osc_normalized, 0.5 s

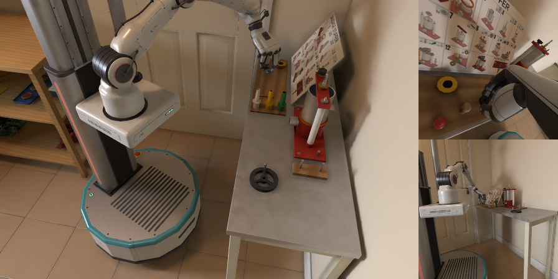R 340 663 797, 0 0 -100, 97 -26 0, 20, tips 21 43 176, 34 86 178, 8 82 177, -14 59 80, -31 59 72. Base. Camera 840 -543 1594, -40 57 -71, 82 57 -1

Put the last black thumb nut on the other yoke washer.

[0.054, -0.050, 0.069, 0.000, 0.000, 0.000, 0.92, 0.000, 0.000, 0.000, 0.000, 0.000, 0.000, 0.000, 0.000, 0.000, -0.005, 0.010, -0.005, 0.000, 0.000, 0.000, 0.000, 0.000, 0.000]
